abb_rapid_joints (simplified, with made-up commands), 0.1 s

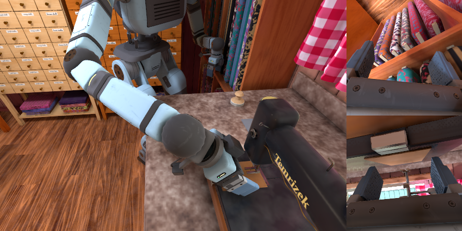R joints 54 46 -42 54 97 -61 -58, 793 -523 1042, 52 52 -68, -70 71 0, 84. L joints -4 28 -33 124 22 -104 43, 336 212 860, 0 0 -100, 0 100 0, 94. Torso joints 416. Camera 836 -800 1391, -50 59 -63, 77 64 -1
T_ROB_R: MoveAbsJ [53.7,45.6,-41.5,53.6,97.0,-60.8,-57.9], v10, fine, tool0;
T_ROB_R: g_MoveTo 83.7;
T_ROB_L: MoveAbsJ [-3.8,28.0,-32.7,124.1,21.7,-103.8,42.7], v10, fine, tool0;
T_ROB_L: g_MoveTo 94.0;
Set_torso [416.2];

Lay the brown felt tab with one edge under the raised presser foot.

T_ROB_R: MoveAbsJ [54.9,49.6,-44.1,57.4,96.0,-63.4,-54.1], v200, fine, tool0;
T_ROB_R: g_MoveTo 93.7;
T_ROB_L: MoveAbsJ [-3.9,28.1,-32.7,124.0,21.6,-103.6,42.7], v10, fine, tool0;
Set_torso [417.6];
